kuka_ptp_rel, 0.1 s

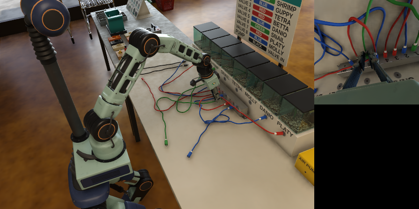R joints -17 39 1 91 -12 31 26, 644 169 46, 35 1 -94, -2 100 0, 13. Torso joints 272. Base. Camera 75 -794 929, 18 75 -63, 94 -32 -10

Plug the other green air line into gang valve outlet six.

PTP_REL {A1 0.10, A2 0.32, A3 0.06, A4 -0.41, A5 -0.11, A6 0.08, A7 -0.31}
GRIP(0.3)
